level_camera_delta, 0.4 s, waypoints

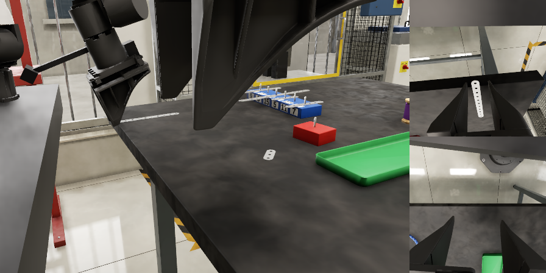R -15 50 223, -1 100 2, -35 -2 94, 75. L -176 176 609, 30 94 15, -43 -1 90, 34. Camera 186, -1 34 94, 100 2 0

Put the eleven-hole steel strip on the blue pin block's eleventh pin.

R500500501500500500500 L502500498500501500473
